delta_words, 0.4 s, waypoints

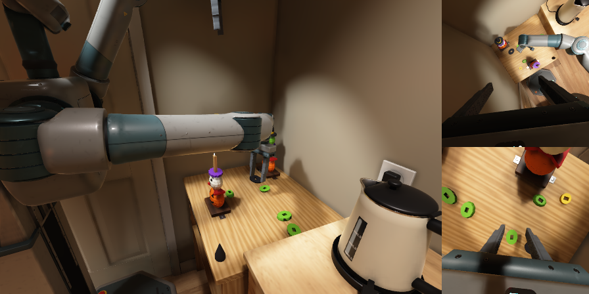R 155 480 802, -8 100 -6, -60 0 80, 58. L -3 -136 914, 7 100 -1, -9 0 -100, 128. Base. Camera 577, -1 38 93, 100 3 0

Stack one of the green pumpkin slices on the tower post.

R right 44 down 57 away 26 tipaway 3 ccw 3 tipright 5 L right 0 tipaway 0 B500500500
